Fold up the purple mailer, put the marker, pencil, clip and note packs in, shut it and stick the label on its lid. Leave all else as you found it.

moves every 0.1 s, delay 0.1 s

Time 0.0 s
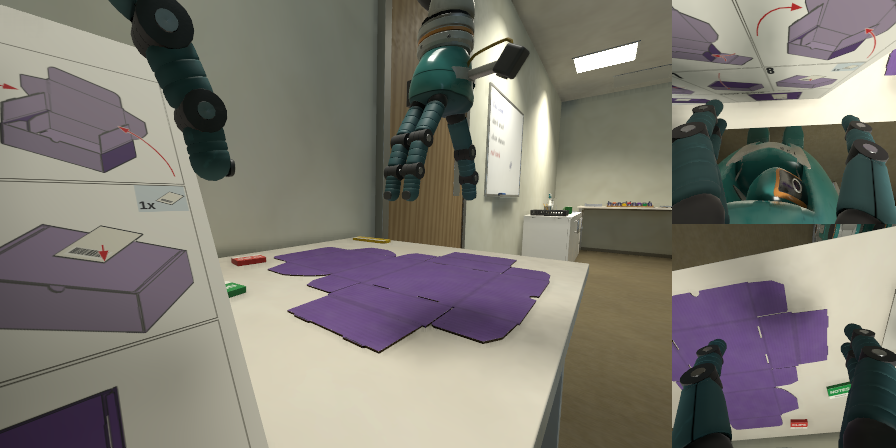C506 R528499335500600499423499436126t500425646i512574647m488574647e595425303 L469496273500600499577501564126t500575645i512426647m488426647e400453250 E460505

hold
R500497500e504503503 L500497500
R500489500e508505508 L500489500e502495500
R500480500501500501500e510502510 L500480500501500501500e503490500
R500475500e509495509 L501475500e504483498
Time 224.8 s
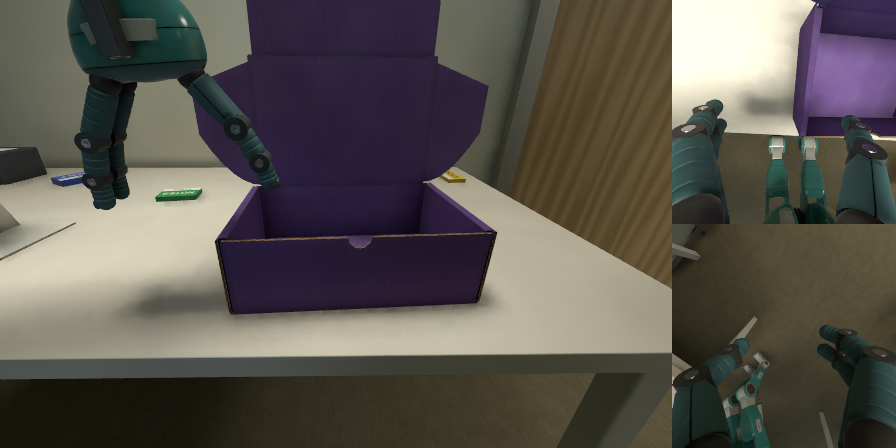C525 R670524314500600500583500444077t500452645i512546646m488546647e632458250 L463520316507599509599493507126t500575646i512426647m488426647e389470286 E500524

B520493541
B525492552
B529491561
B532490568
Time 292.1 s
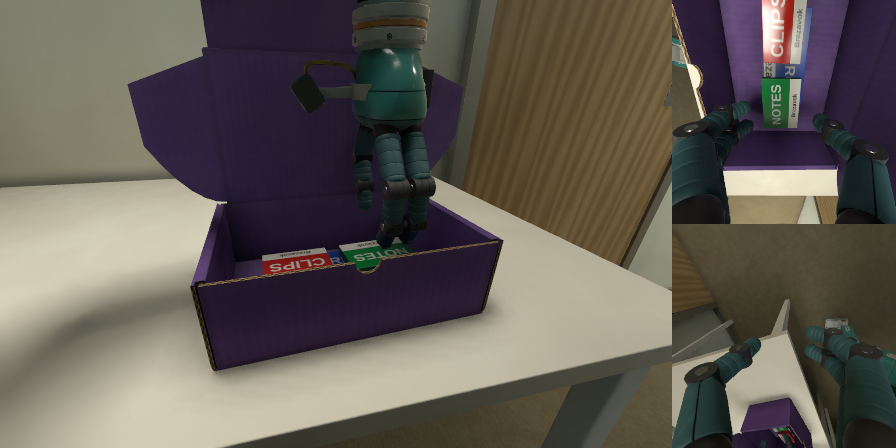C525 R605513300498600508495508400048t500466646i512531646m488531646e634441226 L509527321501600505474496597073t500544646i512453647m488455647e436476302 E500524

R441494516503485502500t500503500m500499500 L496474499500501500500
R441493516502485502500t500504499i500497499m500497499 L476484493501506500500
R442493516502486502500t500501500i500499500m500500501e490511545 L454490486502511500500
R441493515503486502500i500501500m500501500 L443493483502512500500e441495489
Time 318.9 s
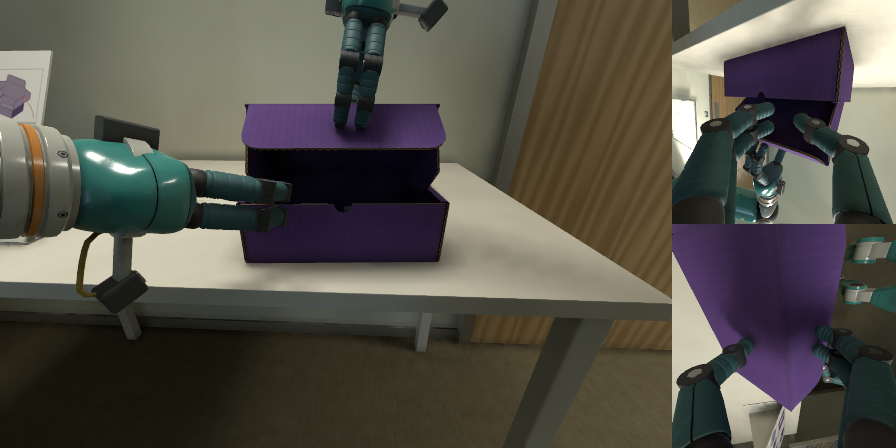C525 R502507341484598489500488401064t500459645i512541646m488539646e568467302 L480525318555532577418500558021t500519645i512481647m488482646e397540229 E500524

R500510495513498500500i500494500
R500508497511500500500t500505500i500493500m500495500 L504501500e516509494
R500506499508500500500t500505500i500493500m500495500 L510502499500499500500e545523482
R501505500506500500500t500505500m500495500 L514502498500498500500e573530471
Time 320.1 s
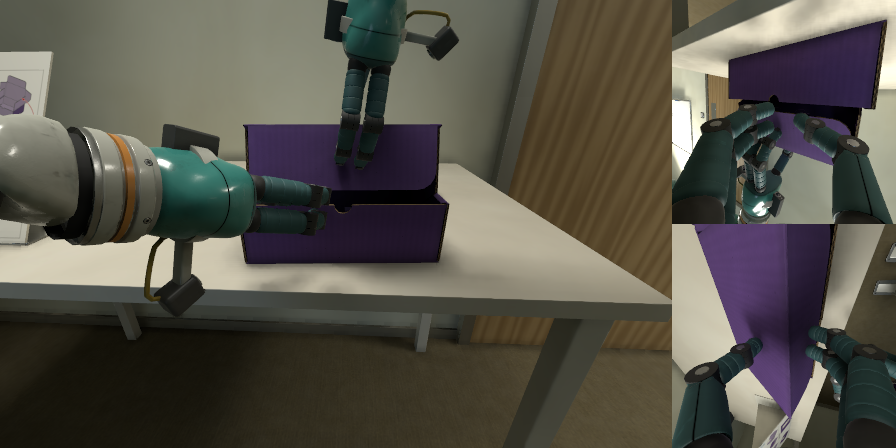C525 R502514339484596524502525403048t500467645i512534646m488532646e580472299 L488526319553532579417500555021t500519645i512481647m488482646e445551215 E500524

hold
Rt500505500i500495500m500496500
L501500504
L502498513
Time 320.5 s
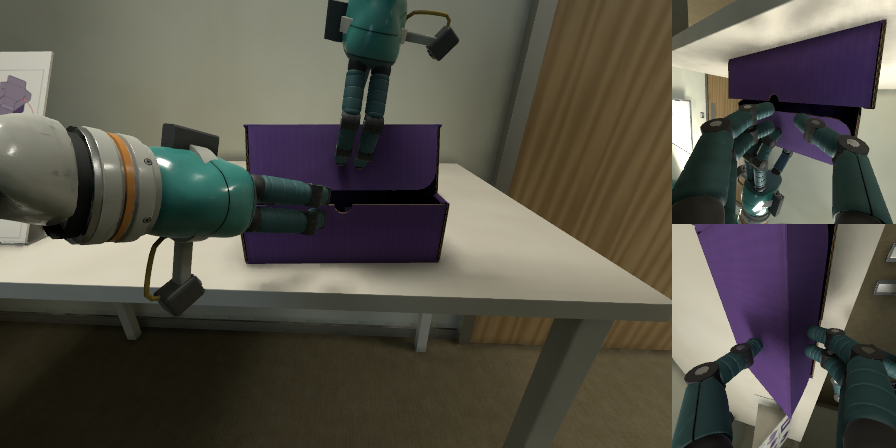C525 R502514339484596524502525403047t500468645i512533646m488531646e580472299 L488526319553532579417500555021t500519645i512481647m488482646e445551215 E500524

L502498518
L501499516
L500500513
L500500510
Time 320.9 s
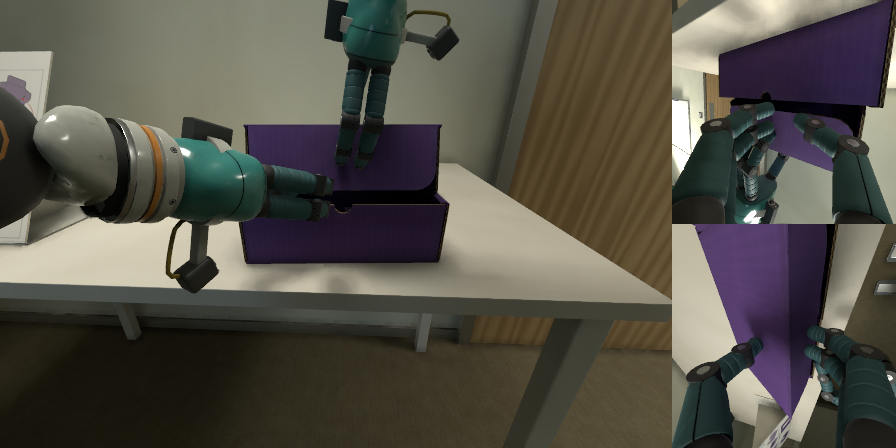C525 R502514339484596524502525403047t500468645i512533647m488531646e580472299 L489525325553532579417500555021t500519645i512481647m488482646e445551221 E500524

R500504499501500500500t500504499i500496499 L500500508t500501501
R500507497504500500500 L500501504
R501510496506500500500 L500502501
R501510495506500500500 L500503499t500503501
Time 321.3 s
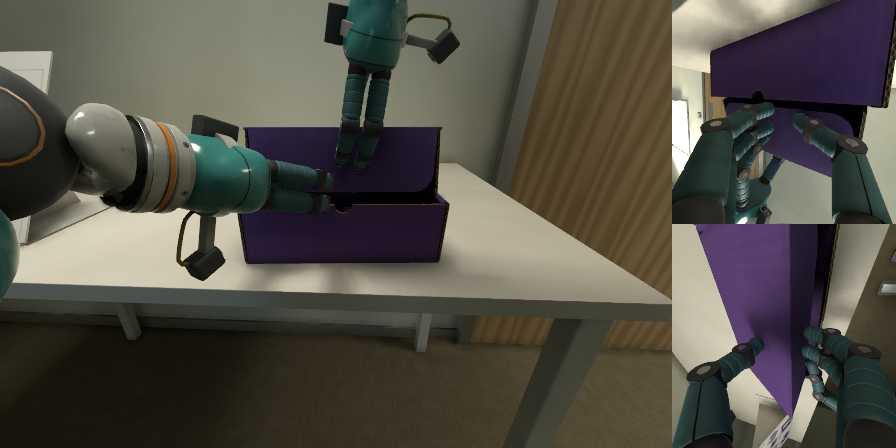C525 R502515339483595528502529404042t500469645i512529646m488528646e581472298 L489525328553532579417500555019t500517645i512481647m488482646e446551224 E500524

R500510496506500500500 L500504499t500504501
R500510497506500499500 L500505498
R501510496506500499500 L500504497
R501510497506500500500 L500503498t500504501
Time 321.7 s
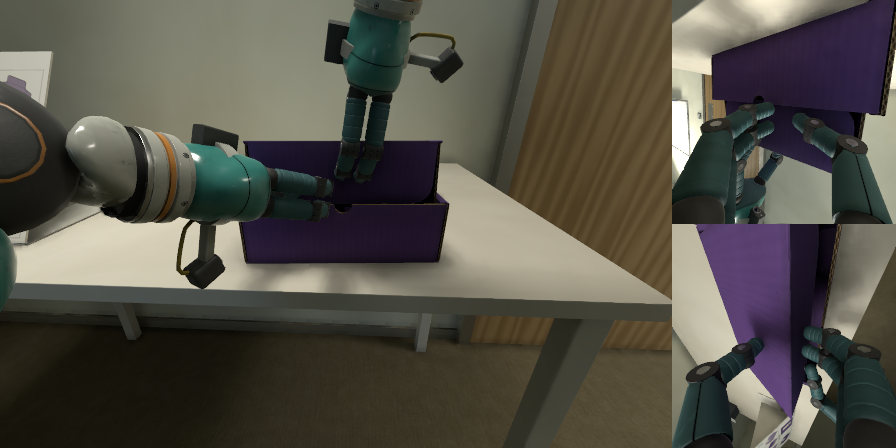C525 R502519338483591538502539408042t500469645i512529646m488528646e584475297 L489527327552532579417500555020t500519645i512481647m488482646e445551222 E500524

R500509498505500500500 L501502499
R500506499 Lt500503501
L500501500
Lt500502501
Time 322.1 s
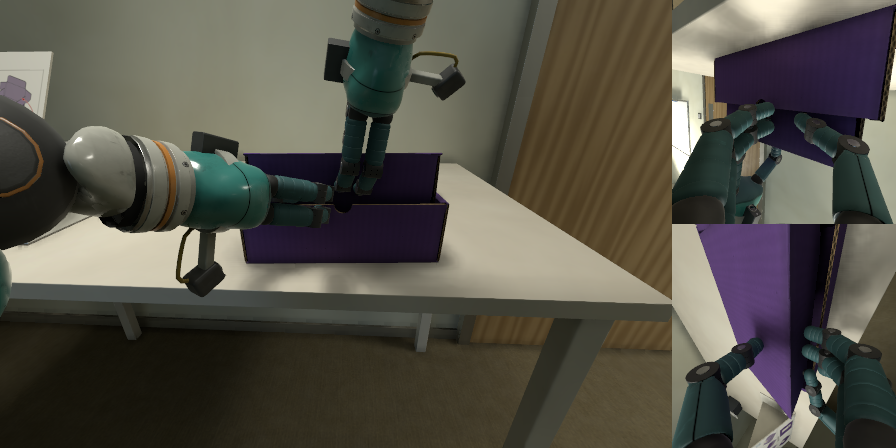C525 R502521337483588545502546411043t500468645i512529646m488528646e585477297 L489528327552532579417500555022t500520645i512481647m488482646e445551221 E500524

hold
hold
R501501501503500500500t500502500i500499500 Lt500501501
R502500501505501500500t500501500i500499500 L500499499
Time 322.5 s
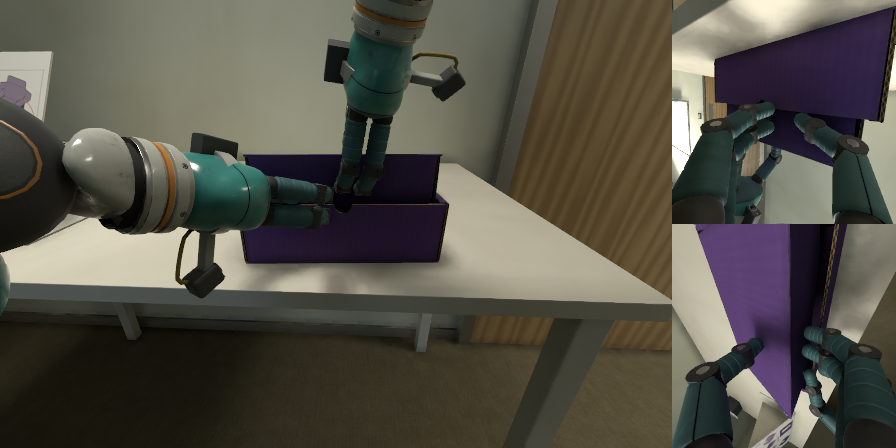C525 R502522337483588545502545411043t500468645i512530646m488528646e585477297 L489528326553532579417500555022t500520646i512481647m488482646e445551220 E500524

R502502500503501500500t500499500i500501500m500501500 L497497492
R501506498501500500500t500497500i500503500m500503500 L492495484
R500508496t500497500i500504500m500505500 L484494482t500499499
R500509495t500493500i500508500m500510500 L478493484
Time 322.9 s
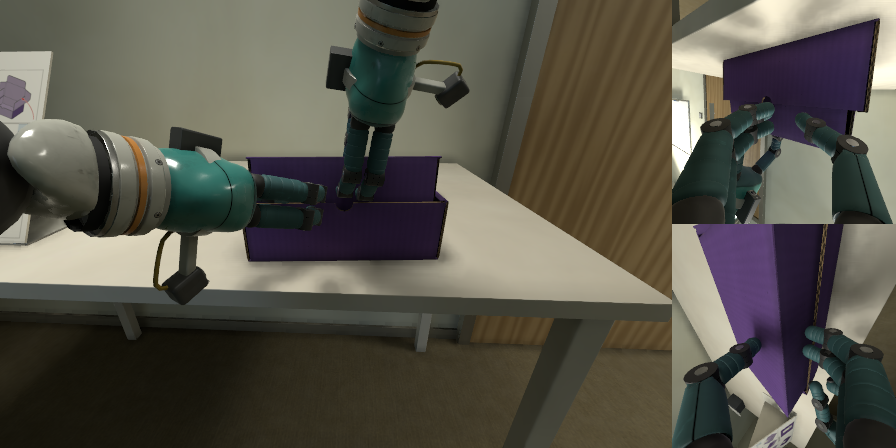C525 R502523336483585549501550413048t500465645i512531646m488530646e586478296 L486526322552532579417500555023t500521647i512481647m488482646e444551218 E500524

R500511494t500492500i500509500m500510500 L476492486
R500513494t500492500i500511501m500508500 L475491487t500499500e477500495
R500515495t500494500i500515502 L474490493e480500501
R500517495i500519503 L479492499500501500500e490500505
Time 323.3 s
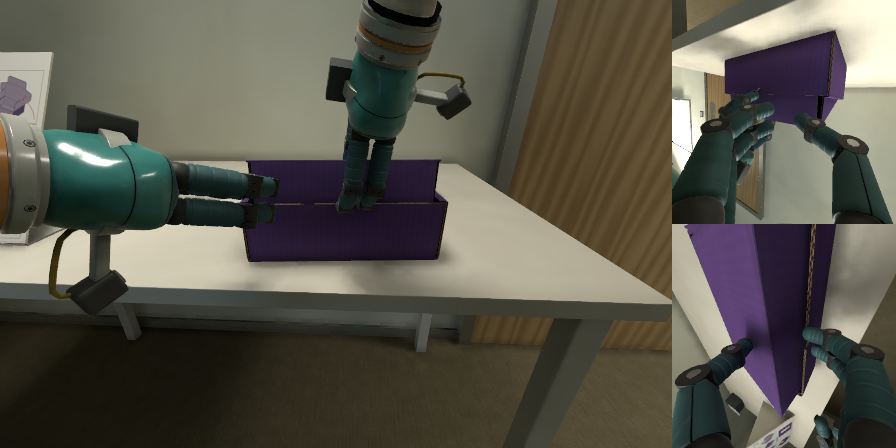C525 R502525334483585550501551414061t500455645i512527643m488539646e586480296 L476523316552532579417500555021t500520646i512481647m488481646e436552214 E500524

R500516497i500525504 L491496502e497500504
Rt500502501i500531505 Le499500501
Rt500503501i500535505
Rt500504501i500540505
Rt500505501i500544504
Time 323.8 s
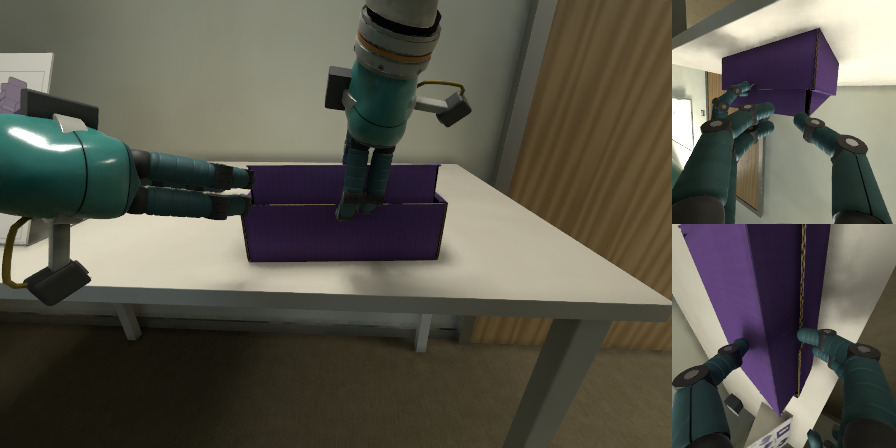C525 R502526333483585550501551414062t500452645i512522642m488540646e586481296 L472521316553532578417500556021t500520646i512481647m488482646e433552215 E500524

Rt500505500i500547502
Rt500505500i500549501 L499500502
Rt500505499i500550500 L499500503
Rt500505499i500551499
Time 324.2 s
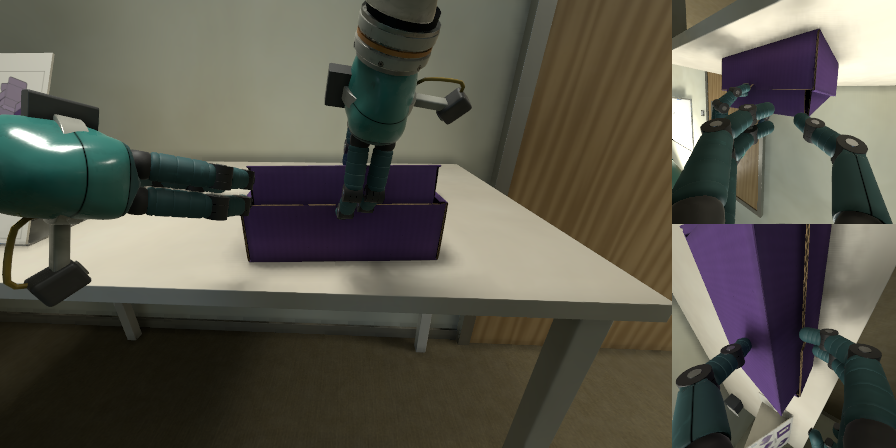C525 R502525334484585550502551414060t500455646i512525643m488540646e586480296 L472521316553532578417500556021t500520646i512481647m488482646e433552215 E500524

Rt500504500i500551499
Ri500551497
Ri500551497
hold
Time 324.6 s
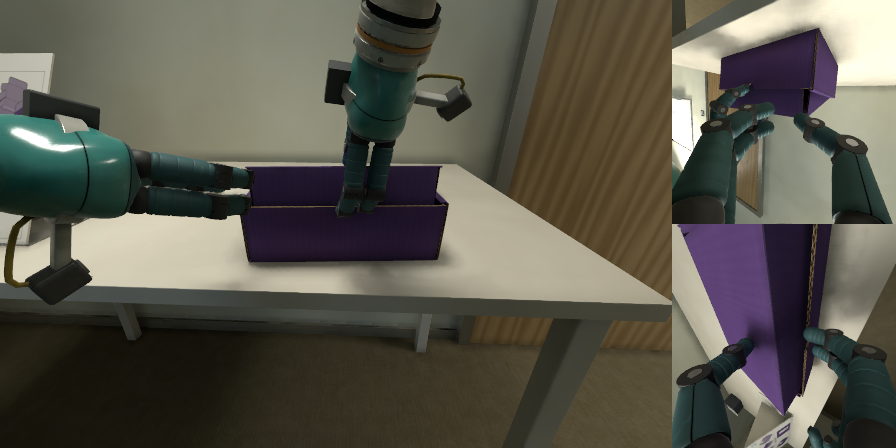C525 R502525334484585550502551414060t500458645i512530643m488540646e586480296 L472521316553532578417500556021t500520646i512481647m488482646e433552215 E500524

Ri500549496
Ri500549496
R501519499i500549496
R501521499498500501500t500499500
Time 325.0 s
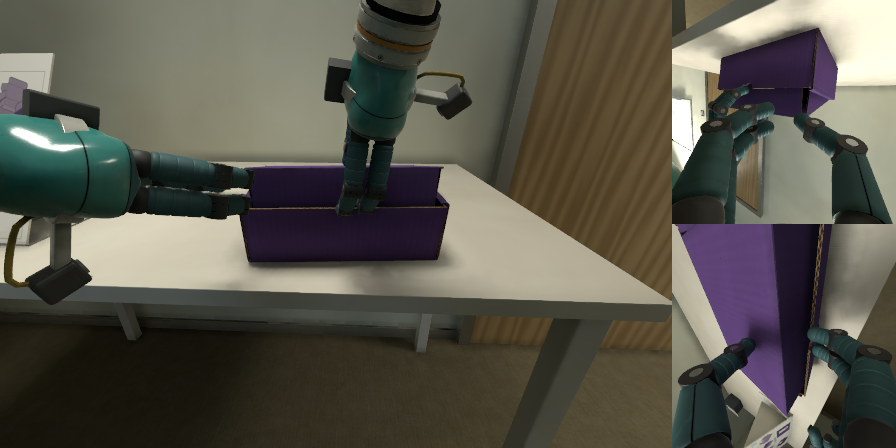C525 R502524333484585550502551414061t500459645i512534643m488540646e586480296 L472521316553532578417500556021t500520646i512481647m488482646e433552216 E500524

R500524499
R500528499
R501531499i500545497
R500502503500500500500t500501501i500545499m500499501
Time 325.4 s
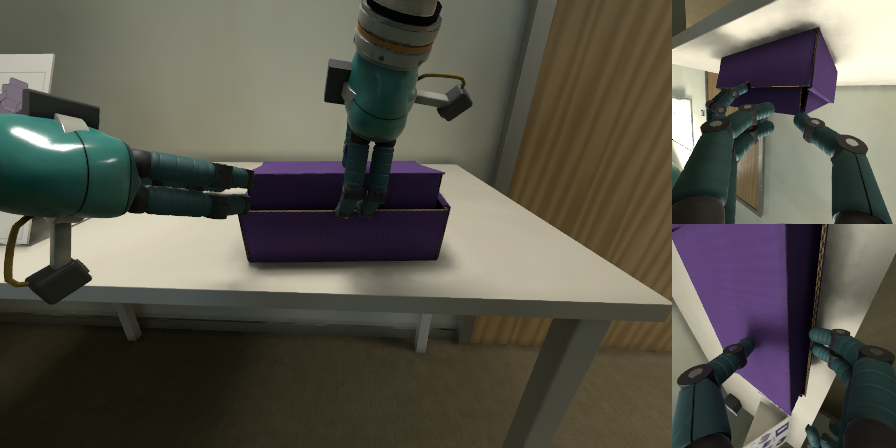C525 R502525333483586549502550413061t500458645i512534641m488540646e586480296 L472521316553532578417500556021t500520646i512481647m488482646e433552216 E500524

Ri500544500m500499500
Ri500533497m500499500
Rt500501500i500482503
Ri500468505
